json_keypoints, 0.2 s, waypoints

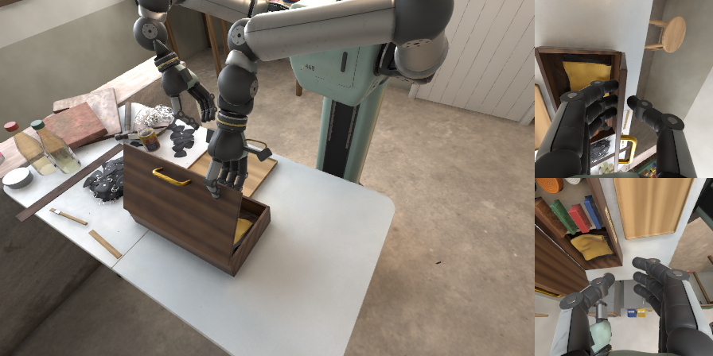R 521 -154 263, 0 51 -86, -100 -5 -4, 26, tips 0 -23 145, 23 21 147, 0 21 147, -23 22 146. L 656 62 242, 47 8 -88, 86 16 48, 12, tips 0 14 142, 23 -16 145, 0 -16 145, -23 -16 145. Base. Camera 885 418 729, -49 -46 -74, -64 77 -4
{"right": {"points": [520.4, -214.8, 366.4, 543.9, -152.8, 263.8, 497.8, -155.3, 262.1], "thumb": [0.0, -22.7, 145.2], "index": [23.0, 20.9, 146.8], "middle": [0.0, 21.3, 146.5], "ring": [-23.0, 21.5, 146.2]}, "left": {"points": [599.5, 52.9, 347.6, 669.5, 64.6, 249.6, 642.2, 59.5, 234.6], "thumb": [0.0, 13.7, 142.3], "index": [23.0, -16.3, 145.4], "middle": [0.0, -15.6, 145.5], "ring": [-23.0, -16.2, 145.4]}, "base": [0.0, 0.0, 0.000]}

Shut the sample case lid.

{"right": {"points": [530.8, -207.5, 372.4, 553.5, -150.7, 266.5, 506.4, -154.0, 265.2], "thumb": [0.0, -23.1, 145.3], "index": [23.0, 21.0, 147.1], "middle": [0.0, 22.2, 146.2], "ring": [-23.0, 21.6, 146.2]}, "left": {"points": [583.5, 49.9, 339.5, 660.9, 62.6, 246.5, 627.8, 56.4, 226.4], "thumb": [0.0, 19.9, 144.7], "index": [23.0, -17.9, 146.5], "middle": [0.0, -18.4, 146.8], "ring": [-23.0, -17.9, 146.5]}}
